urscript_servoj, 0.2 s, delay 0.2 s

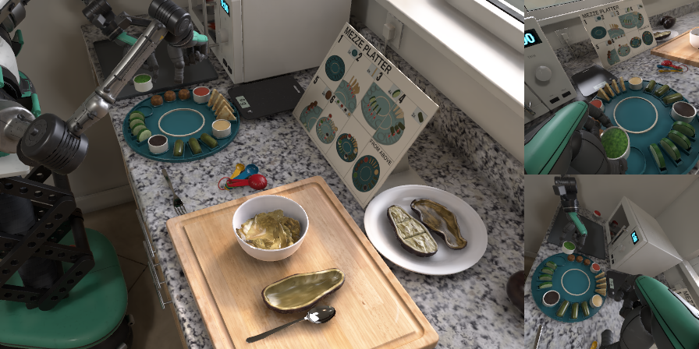R joints 130 68 -86 83 123 -95 -34, 472 -330 290, 0 0 -100, 50 87 0, 29, tips 16 16 107, 16 78 108, 6 43 75, -10 41 66, -21 39 59. L joints 112 47 -93 127 73 -55 81, 427 -24 106, -12 -40 -91, -96 29 0, 30, tips 15 -14 124, 16 -75 125, 7 -45 63, -10 -42 56, -22 -41 51. Torso joints 220. Base. Camera 211 -1401 973, 29 68 -67, 92 -39 0
servoj([2.2721, 1.1872, -1.4945, 1.4402, 2.1385, -1.6634, -0.5924]) # right
rq_move(177) # right
set_thumb([0.016, 0.016, 0.107]) # right
set_index([0.016, 0.078, 0.108]) # right
set_middle([0.006, 0.043, 0.075]) # right
set_ring([-0.010, 0.041, 0.066]) # right
set_little([-0.021, 0.039, 0.059]) # right
servoj([1.9551, 0.8231, -1.6234, 2.2247, 1.2713, -0.9611, 1.4123]) # left
rq_move(174) # left
set_thumb([0.015, -0.014, 0.124]) # left
set_index([0.016, -0.075, 0.125]) # left
set_middle([0.007, -0.045, 0.063]) # left
set_ring([-0.010, -0.042, 0.056]) # left
set_little([-0.022, -0.041, 0.051]) # left
set_torso([0.220])
set_base([0.000, 0.000, 0.0000])

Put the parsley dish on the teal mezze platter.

servoj([2.2738, 1.1870, -1.4936, 1.4402, 2.1387, -1.6647, -0.5912]) # right
rq_move(178) # right
set_thumb([0.015, 0.017, 0.107]) # right
set_middle([0.006, 0.043, 0.074]) # right
set_ring([-0.010, 0.041, 0.065]) # right
servoj([1.8387, 0.8006, -1.6556, 2.1782, 1.3266, -0.8062, 1.1057]) # left
rq_move(214) # left
set_thumb([0.016, -0.029, 0.122]) # left
set_index([0.017, -0.060, 0.122]) # left
set_middle([0.007, -0.044, 0.064]) # left
set_ring([-0.011, -0.042, 0.056]) # left
set_little([-0.021, -0.041, 0.051]) # left
set_base([0.000, 0.000, 0.0001])
